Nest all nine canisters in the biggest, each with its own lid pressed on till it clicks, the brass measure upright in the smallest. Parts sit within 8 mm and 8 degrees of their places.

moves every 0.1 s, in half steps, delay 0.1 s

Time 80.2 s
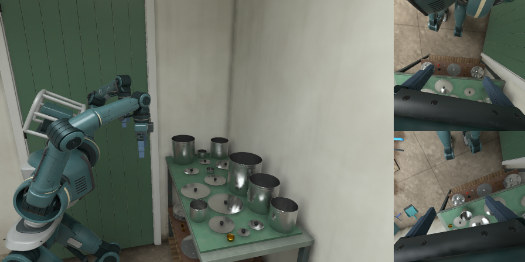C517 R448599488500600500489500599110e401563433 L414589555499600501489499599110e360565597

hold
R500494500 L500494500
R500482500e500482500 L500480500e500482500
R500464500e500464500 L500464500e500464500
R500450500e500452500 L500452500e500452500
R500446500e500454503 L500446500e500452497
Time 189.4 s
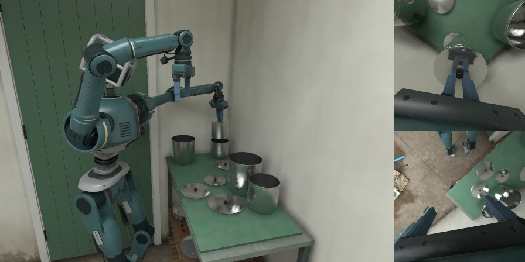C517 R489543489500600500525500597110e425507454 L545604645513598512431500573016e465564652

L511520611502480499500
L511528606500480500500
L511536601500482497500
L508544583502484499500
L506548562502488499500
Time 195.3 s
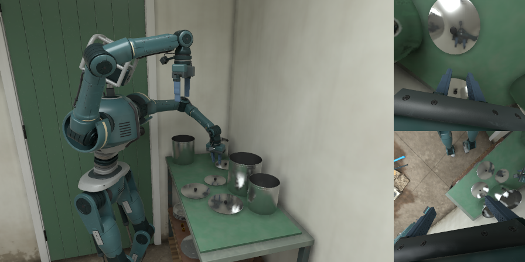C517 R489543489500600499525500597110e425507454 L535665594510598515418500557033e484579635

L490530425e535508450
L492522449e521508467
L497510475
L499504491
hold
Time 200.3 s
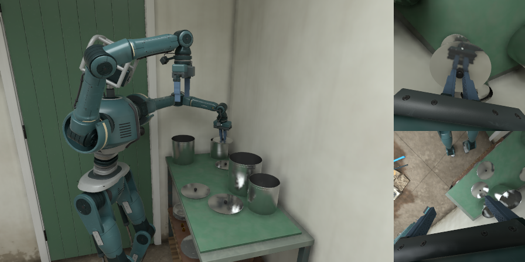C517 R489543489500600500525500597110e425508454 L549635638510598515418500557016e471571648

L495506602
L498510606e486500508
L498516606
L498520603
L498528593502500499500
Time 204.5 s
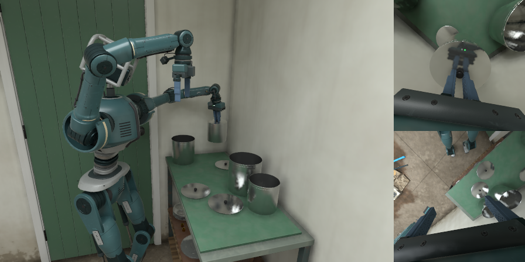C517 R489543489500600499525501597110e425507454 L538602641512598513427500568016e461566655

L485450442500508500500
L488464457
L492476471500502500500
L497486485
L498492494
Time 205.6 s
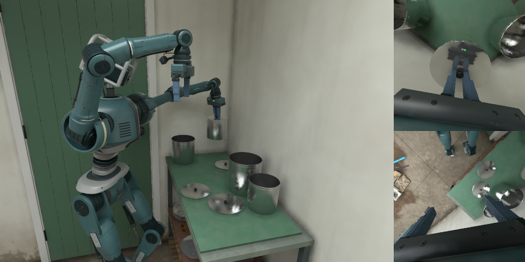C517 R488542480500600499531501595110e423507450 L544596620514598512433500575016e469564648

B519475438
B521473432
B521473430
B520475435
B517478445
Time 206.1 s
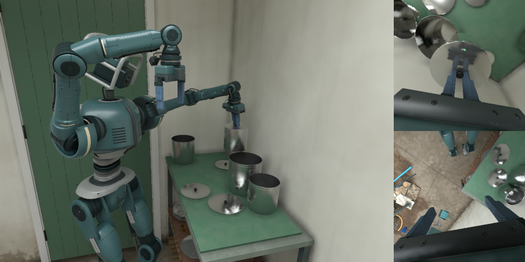C517 R479543446500600500551500586110e408507430 L564596571516598509451500587016e499563611

B513484459
B507491476
hold
hold
L498496504
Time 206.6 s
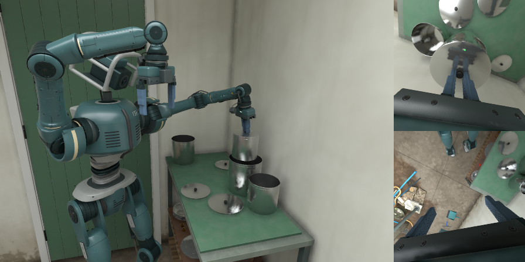C517 R474543435500600499557501582110e402507424 L569596553516598508458500591016e507563598

hold
hold
hold
hold
L506492488500502500500
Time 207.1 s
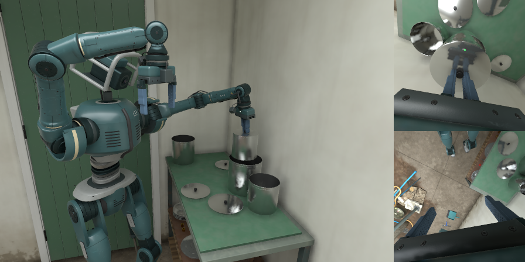C517 R474543434500600499557501582110e402507424 L569596552516598508458500591016e507563598

L513490473500504500500
L523486456500506500500
L532486445500508500500
L540486429500510497500
L544488418500510497500
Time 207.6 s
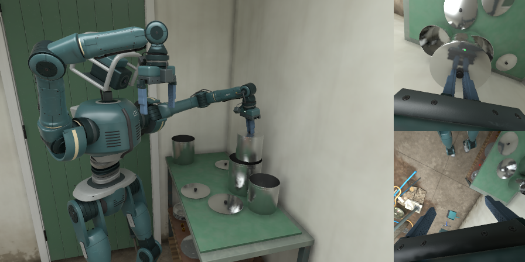C517 R474543434500600499557501582110e402507424 L576594539517598507465500594016e513559587

L548494413499512498500
L548500416500512500500
L540512429500510500500
L534520441500508497500
L523530461
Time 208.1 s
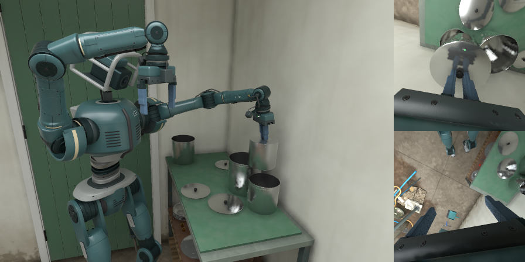C517 R474543434500600499557501582110e402507424 L586597521517598505473500596016e521557567

L514534475500502500500
L506544488
L502544496500502500500
L498538501
L498524501
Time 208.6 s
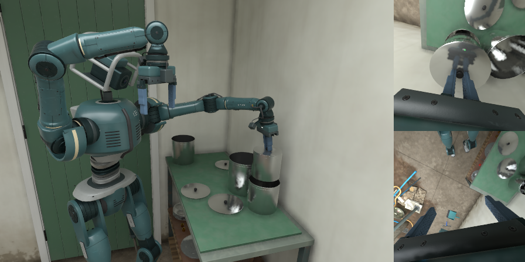C517 R474543434500600500557501582110e402507424 L588609517518598505474500597016e522562564

L497510500
hold
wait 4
L498494501
hold
hold
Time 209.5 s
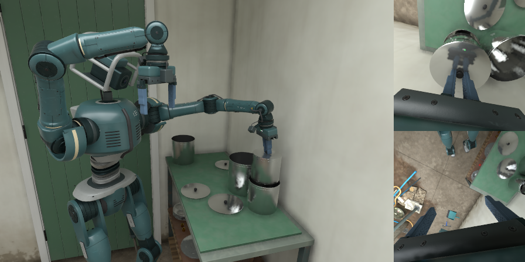C517 R474543434500600500557500582110e402507424 L588611517518598505474500597016e522563564

hold
L497504500e498498504
L497514502e499500506
L498524501e498506507
L498534501e499512506
L499550498e501522504
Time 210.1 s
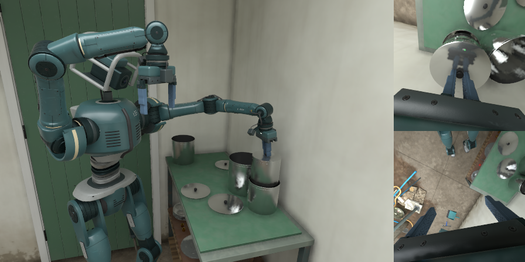C517 R474543434500600500557500582110e402507424 L588618518518598505474500597016e522564565

L500562500500498500500e503524500
L500570500e501528502
L498574501e503526498
L499574498
L499574498
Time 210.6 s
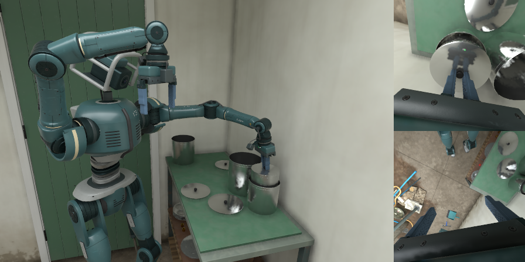C517 R474543434500600499557501582110e402507424 L588636517518598504474500597016e523571565

L500564500
L498552501
L497532500
L499522498500500500510
L500508500500500500506
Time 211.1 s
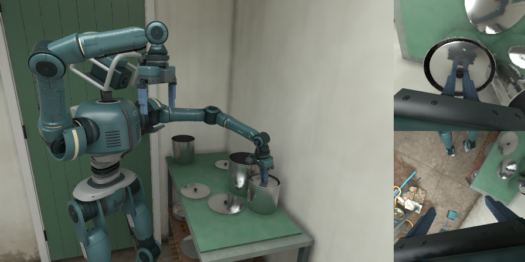C517 R474543434500600500557500582110e402507424 L588649517518598504474501597025e523577563

hold
hold
hold
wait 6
L502502499
hold
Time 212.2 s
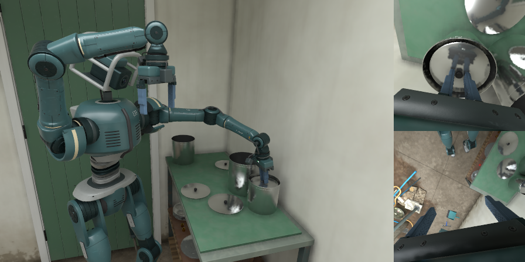C517 R474543434500600500557500582110e402507424 L588649518517598505474500597022e523577563

hold
hold
L500488500
L500474500
L500458500
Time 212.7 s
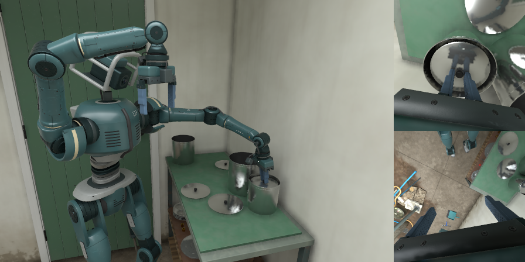C517 R474543434500600500557500582110e402507424 L588647517518598504474500597022e523576563

L498448501500500500511
L498436501
L498436501
L500446500
L500464500
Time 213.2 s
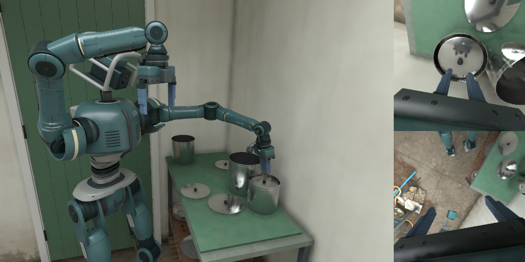C517 R474543434500600500557500582110e402507424 L588631517518598504474500597033e523570565

L500482500
hold
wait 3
B499501501
B495505507
B488512517
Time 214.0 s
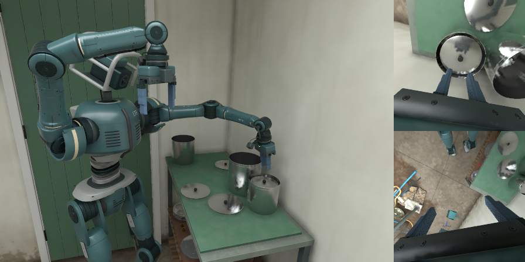C517 R474543435500600500557500582110e402507425 L588630518518598505474500596033e522570567

B479520529
B473526537
B469529542
B471528540
B475524534
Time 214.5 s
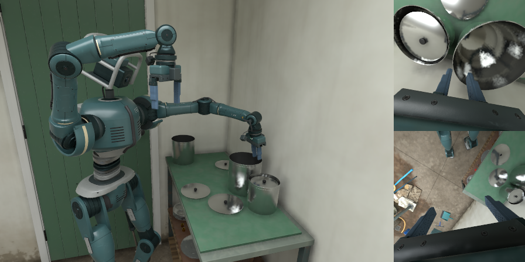C517 R479543464500600499546501589110e409507443 L581630561517598507461500592033e510570600

B483517524
B491508512
hold
hold
hold
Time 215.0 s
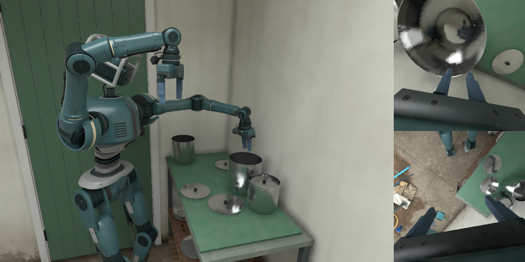C517 R480543473500600499542501591110e411507450 L577630575517598507457501590033e505570611

hold
hold
hold
hold
L498488507
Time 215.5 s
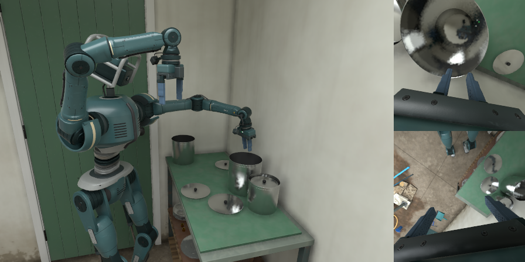C517 R480543473500600500542500591110e411507450 L578630575517598508457500590033e505570610

L493480518498498501500
L485488538498496504500
L477508556498496504500
L473530574496494505500
L470546584498494507500
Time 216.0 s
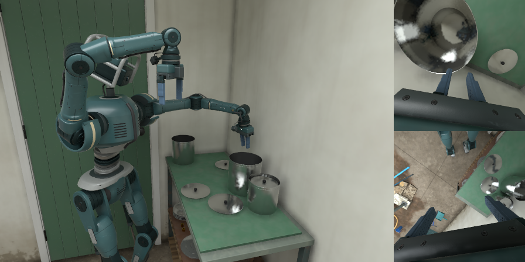C517 R480543473500600500542500591110e411507450 L573630586514599506454501589033e501570620

L468556585498494507500
L468560582498494507500
L468562582495492506500
L470562581496492505500
L471562578496494505500
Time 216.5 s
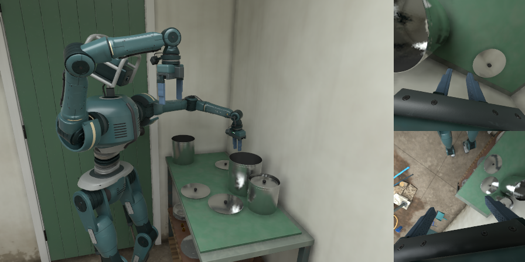C517 R480543473500600500542500591110e411507450 L566644606508600504449501586033e492575632

L471566578498494507500
L472568577498494507500
L473568574496494505500
L475568570496494505500
L477564564498494504500
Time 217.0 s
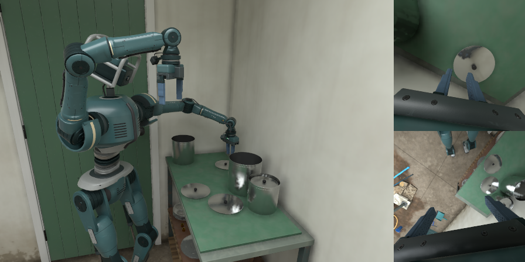C517 R480543473500600500542500591110e411507450 L558663627502600501444500583033e488580636

L483552547498496501500
L490538530498498501500
L495520514
hold
hold
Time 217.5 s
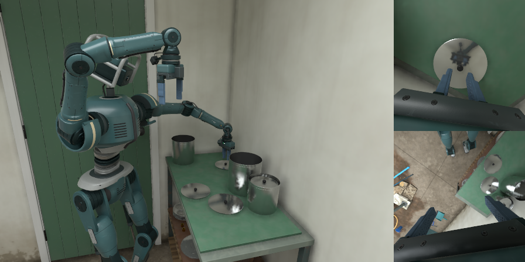C517 R480543473500600500542500591110e411507450 L556671635500600500443500582033e488583636

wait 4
L502500499
hold
hold
hold
L498518501
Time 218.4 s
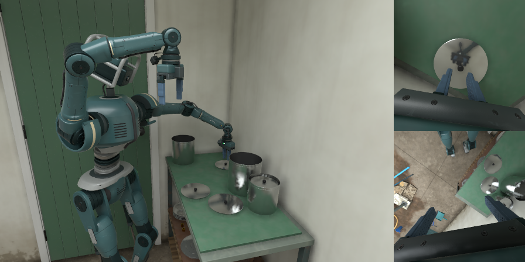C517 R480543473500600500542500591110e411507450 L556671634500600500443500582033e488583636

L498536501
L498544501
L501538502
L501532502
L500526500
